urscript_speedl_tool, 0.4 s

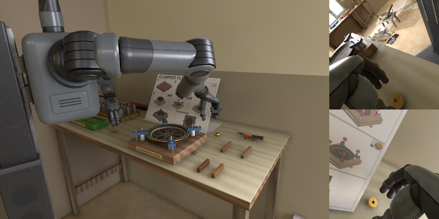R 204 357 1012, 0 100 -1, 88 1 47, 47, tips 17 15 123, 26 78 124, 6 79 125, -13 40 67. L -306 411 1134, 0 100 0, -53 0 85, 47, tips 17 -15 124, 26 -79 125, 6 -78 125, -13 -41 66. Base. Camera 469, -1 29 96, 100 4 0

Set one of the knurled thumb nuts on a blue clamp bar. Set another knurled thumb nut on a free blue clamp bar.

speedl(in_tool([-0.021, 0.098, 0.117, -0.01, 0.00, 0.17]), a=5) # right
rq_move(131) # right
set_thumb([0.000, 0.000, 0.000]) # right
set_index([0.000, 0.000, 0.000]) # right
set_middle([0.000, 0.000, 0.000]) # right
set_ring([0.000, 0.000, 0.000]) # right
speedl(in_tool([0.000, 0.000, 0.000, 0.00, 0.00, 0.00]), a=5) # left
rq_move(130) # left
set_thumb([0.000, 0.000, 0.000]) # left
set_index([0.000, 0.000, 0.000]) # left
set_middle([0.000, 0.000, 0.000]) # left
set_ring([0.000, 0.000, 0.000]) # left
set_base([0.000, 0.000, 0.000])
